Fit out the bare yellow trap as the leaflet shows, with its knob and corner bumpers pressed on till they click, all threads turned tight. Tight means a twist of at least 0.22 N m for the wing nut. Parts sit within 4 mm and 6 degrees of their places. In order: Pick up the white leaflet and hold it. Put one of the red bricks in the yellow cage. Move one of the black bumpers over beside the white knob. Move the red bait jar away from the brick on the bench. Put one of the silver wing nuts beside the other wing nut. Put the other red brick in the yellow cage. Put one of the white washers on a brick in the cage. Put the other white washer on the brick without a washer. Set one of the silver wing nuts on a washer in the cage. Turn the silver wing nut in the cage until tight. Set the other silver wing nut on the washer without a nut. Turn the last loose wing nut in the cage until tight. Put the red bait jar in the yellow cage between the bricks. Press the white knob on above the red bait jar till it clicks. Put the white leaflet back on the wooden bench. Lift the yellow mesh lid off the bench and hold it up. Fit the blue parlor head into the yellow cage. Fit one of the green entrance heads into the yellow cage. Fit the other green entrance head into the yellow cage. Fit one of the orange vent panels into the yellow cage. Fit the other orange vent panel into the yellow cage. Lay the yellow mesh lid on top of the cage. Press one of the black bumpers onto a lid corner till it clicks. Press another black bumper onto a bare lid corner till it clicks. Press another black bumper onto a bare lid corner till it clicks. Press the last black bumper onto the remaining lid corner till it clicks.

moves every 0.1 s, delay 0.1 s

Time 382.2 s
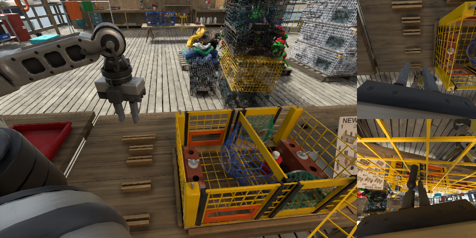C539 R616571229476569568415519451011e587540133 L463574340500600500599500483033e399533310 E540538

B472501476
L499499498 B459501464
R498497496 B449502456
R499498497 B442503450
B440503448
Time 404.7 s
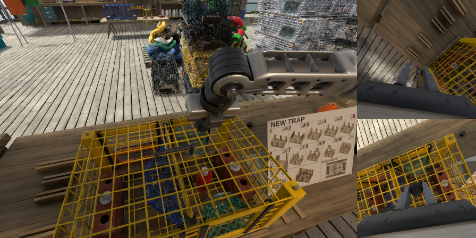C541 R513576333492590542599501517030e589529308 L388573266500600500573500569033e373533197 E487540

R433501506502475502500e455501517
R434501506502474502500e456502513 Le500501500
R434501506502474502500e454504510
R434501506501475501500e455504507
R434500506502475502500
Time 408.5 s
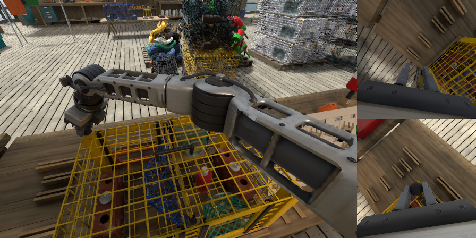C541 R422589340452587513527500596030e516540307 L388572266500600500573500569033e373533197 E487540

R500501500
R500503500
R500504500
R500505500
R500506500
R500506500
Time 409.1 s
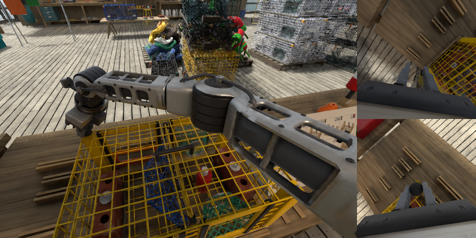C541 R422591340452587513527500596030e516542307 L388572266500600500573500569033e373533197 E487540

R500505500
R500508501
R500510501
R501511501
R501512501
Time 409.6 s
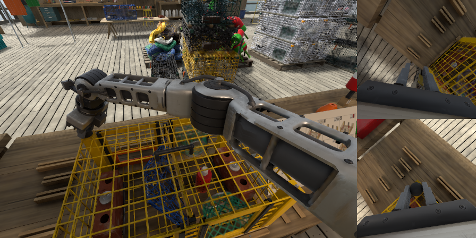C540 R422592341451586514527500596030e516542307 L388572266500600500573500569033e373533197 E487540

R501514501
R500515501
R500516501
R500517501
R500517501
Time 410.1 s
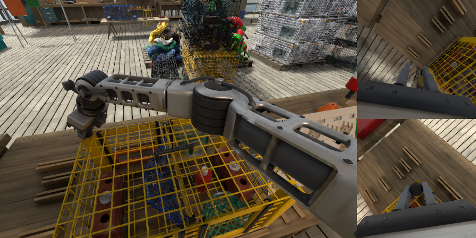C540 R422592341451586514527500596030e516542308 L388572266500600500573500569033e373533197 E487540

R500519501
R500520501
R500521501
R500522501
R501523501
R501525501
R501526501
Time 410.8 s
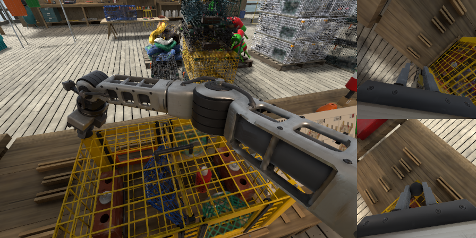C540 R421592341450585514527500596030e516543308 L388572266500600500573500569033e373533198 E487540

R499502502499500499500
R499503501499500498500
hold
hold
hold
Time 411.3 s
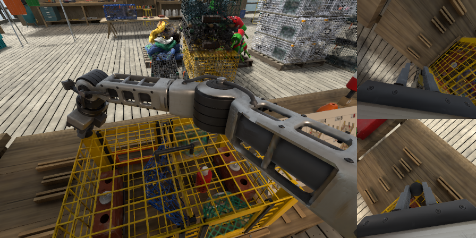C541 R422592340450586514527500596030e517542308 L388572266500600500573500569033e373533197 E487540

hold
R499501501500500500500
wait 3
R500500500
hold
L500501500
hold
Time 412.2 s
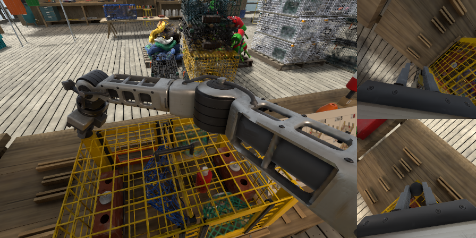C541 R422592340450586514527500596030e517542308 L388572266500600500573500569033e373533197 E487540

R500500500500500500518
hold
hold
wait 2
R502493500499500497500
R504481499498501496500
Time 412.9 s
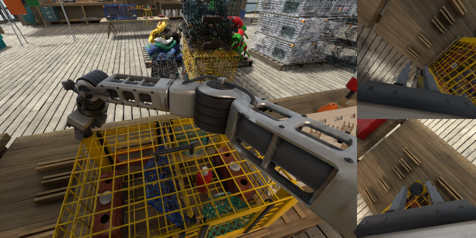C541 R422592340450586514527500596048e517542308 L388573266500600500573500569033e373533197 E487540

R510468498
R519461497499500499500
R536469496
R553486493
R563497492
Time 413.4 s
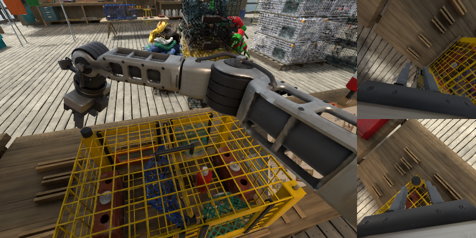C541 R431577339454588512527501596048e526534313 L388573266500600500573500569033e373533197 E487540

R565500491
R564500490
R564500490
R561502491
R555505492
